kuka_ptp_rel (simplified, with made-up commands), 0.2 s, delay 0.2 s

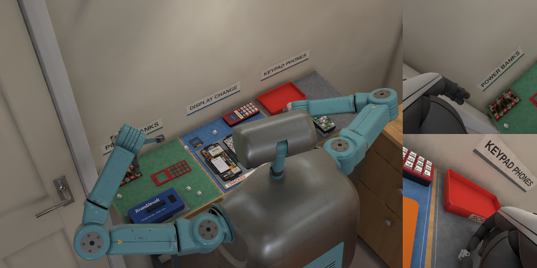R joints 91 77 -104 122 35 -72 96, 466 -405 5, 3 -3 -100, 82 -58 4, 5, tips 18 33 106, 18 61 108, 7 43 74. L joints 121 69 -67 123 91 -101 52, 413 299 324, 0 0 -100, -100 0 0, 96, tips 15 12 123, 21 -106 124, 4 -106 125. Torso joints 285. Base. Camera -590 612 1551, 58 -33 -74, -53 -84 -4

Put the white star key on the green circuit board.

R: GRIP(1.0)
R: SET_thumb({thumb_x 0.1, thumb_y 3.6, thumb_z 0.0})
R: SET_index({index_x 0.0, index_y -3.3, index_z 0.0})
